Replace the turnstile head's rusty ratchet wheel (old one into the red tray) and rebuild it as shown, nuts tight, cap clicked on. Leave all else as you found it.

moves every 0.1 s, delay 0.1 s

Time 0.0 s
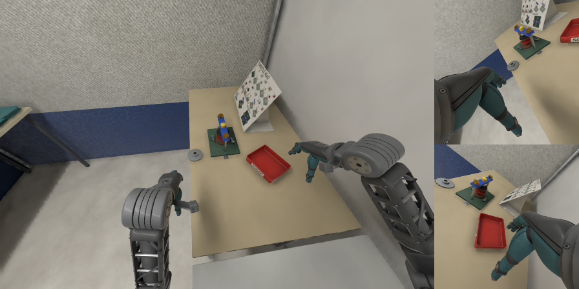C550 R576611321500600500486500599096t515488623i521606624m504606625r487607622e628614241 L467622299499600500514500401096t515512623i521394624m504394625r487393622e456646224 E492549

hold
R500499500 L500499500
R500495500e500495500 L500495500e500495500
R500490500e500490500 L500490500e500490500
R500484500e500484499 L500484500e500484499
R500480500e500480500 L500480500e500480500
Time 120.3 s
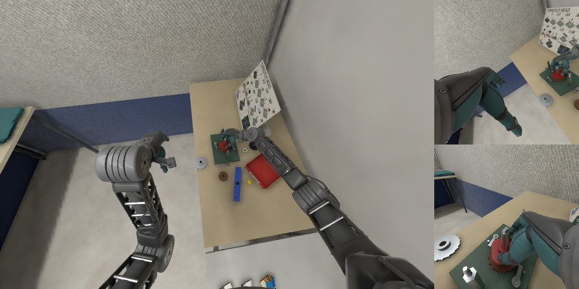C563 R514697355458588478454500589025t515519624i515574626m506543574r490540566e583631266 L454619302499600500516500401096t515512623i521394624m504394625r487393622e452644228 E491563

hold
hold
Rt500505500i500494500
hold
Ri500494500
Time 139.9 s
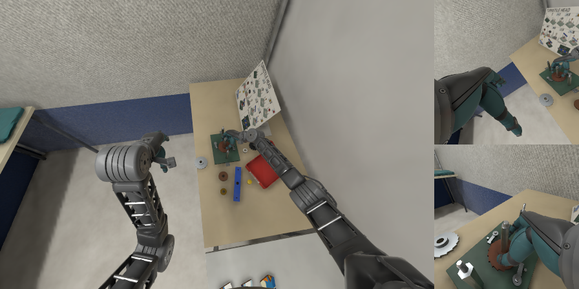C563 R514702355457588478454500589030t515516624i515577626m507544574r490540566e579631267 L454618302499600500516500401096t515512623i521394624m504394625r487393622e452644229 E491563

R500502500
hold
hold
hold
R500502500
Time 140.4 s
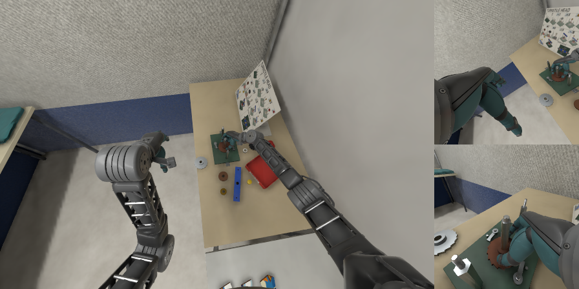C563 R514704355457588478454500589030t515516624i515577626m507544574r490540566e578632267 L454618302499600500516500401096t515512623i521394624m504394625r487393622e452644228 E491563

R500504500
R500505500
R500504500
R500500500
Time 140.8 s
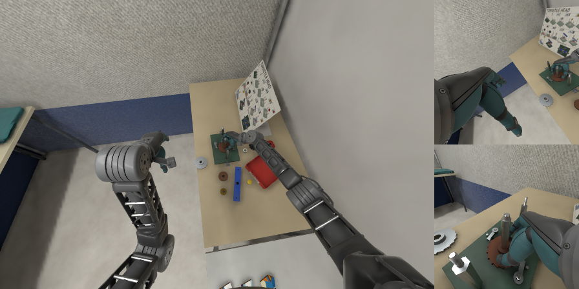C563 R514705355457588478454500589030t516515624i515577626m507544574r490540566e577631268 L454618302499600500516500401096t515512623i521394624m504394625r487393622e452644228 E491563

Rt499501500
hold
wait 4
R500499500t499501500
hold
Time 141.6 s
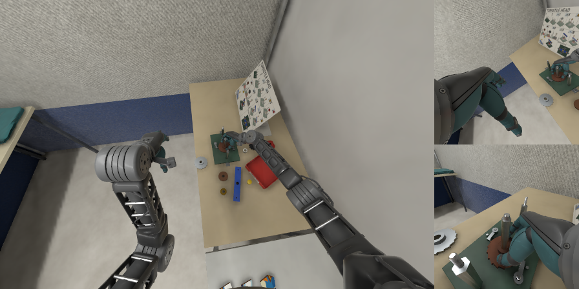C563 R514705355457588478454500589030t515516624i515577626m507544574r490540566e577632268 L454618302499600500516500401096t515512623i521394624m504394625r487393622e452644228 E491563

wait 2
R500500500t501505500i500494500
hold
Ri500494500
Rt500504500i500494500
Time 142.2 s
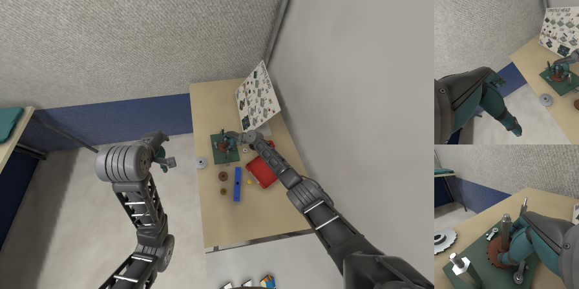C563 R514705355457588478454500589024t515520624i515573626m507544574r490540566e577632267 L454618302499600500516500401096t515512623i521394624m504394625r487393622e452644228 E491563

Rt500504500i500494500
Rt500501500i500494500
Rt500499500i500494500
Ri500494500
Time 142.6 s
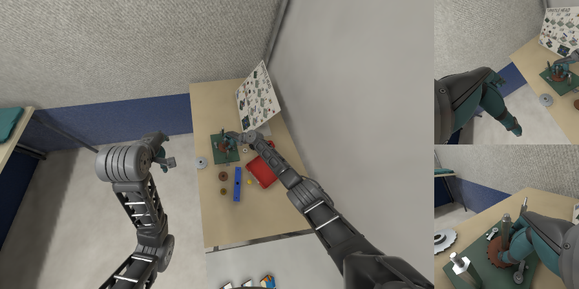C563 R514705355457588478454500589018t515522625i515566626m507544574r490540566e577632267 L454618302499600500516500401096t515512623i521394624m504394625r487393622e452644228 E491563

Ri501493500
Rt500507499i501494498
Rt501515497i502488495m500500498r500500498
Rt502523494i503482492m500500497r500500497
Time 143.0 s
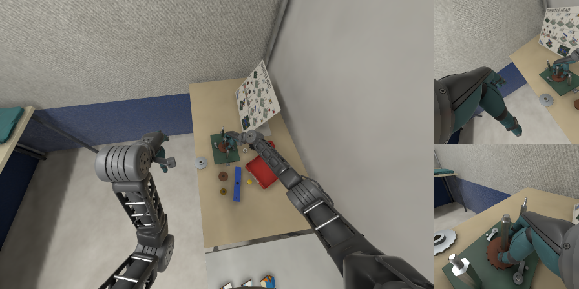C563 R514705355457588478454500589017t515521625i516562626m507544574r490540566e577631267 L454618302499600500516500401096t515512623i521394624m504394625r487393622e452644228 E491563

Ri503481492
Ri503480493m500500497r500500497
R500498500m500500497r500500497
R500496500m500500497
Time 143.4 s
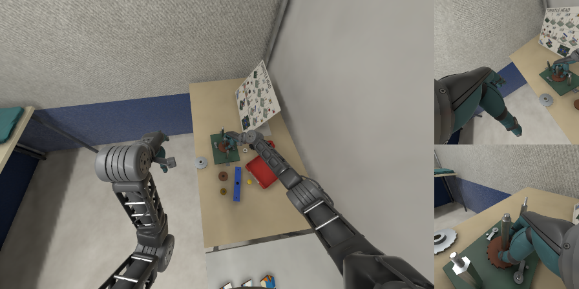C563 R514705355457588478454500589015t515523624i516562625m507544571r490540563e577632267 L454618302499600500516500401096t515512623i521394624m504394625r487393622e452644228 E491563

R500491500m500500497r500500497
R500484501
R500478501m500500497r500501497
R501473501
